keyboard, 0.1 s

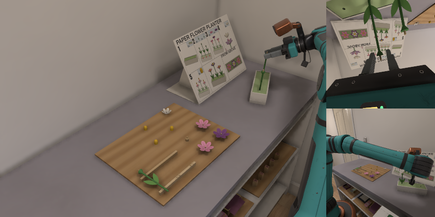R 443 625 1275, -85 45 29, -33 0 -95, 30. Camera 819, -1 58 81, 100 1 0

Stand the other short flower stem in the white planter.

> a10 r10 s10 k1 l2
